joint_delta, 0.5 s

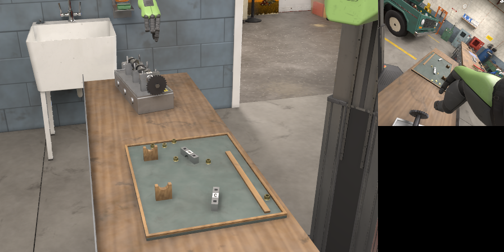R joints -59 107 42 85 54, 344 -609 1164, -1 4 -100, 46 89 3, 11, tips 15 29 125, 15 65 126, 7 44 74, -10 40 66. Torso joints 896. Base. Camera 1290 679 1562, -59 -69 -43, -76 65 -1

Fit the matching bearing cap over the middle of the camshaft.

R501500498503500501t500500500i500500500m500499499r500500500 T466 B500500500
